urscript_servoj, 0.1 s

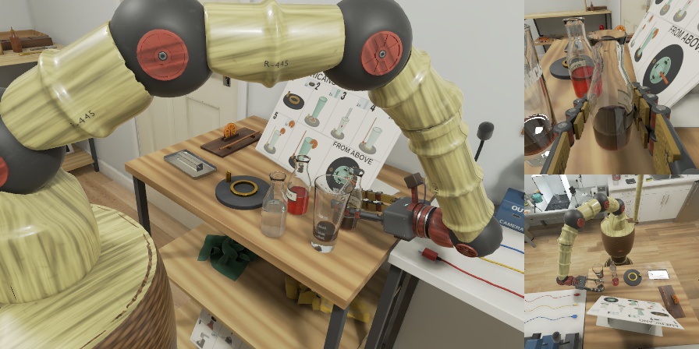R joints 43 59 19 66 55 92 30, 601 -214 62, 20 93 -30, 98 -21 0, 53. Torso joints 255. Base. Camera -89 -467 535, 70 51 -50, 61 -79 6
servoj([0.7418, 1.0235, 0.3316, 1.1574, 0.9634, 1.6092, 0.5302])
rq_move(152)
set_torso([0.255])
set_base([0.000, 0.000, 0.0000])

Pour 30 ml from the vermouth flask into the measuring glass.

servoj([0.7418, 1.0259, 0.3312, 1.1557, 0.9635, 1.6098, 0.5317])
rq_move(116)
set_base([0.000, 0.000, 0.0001])
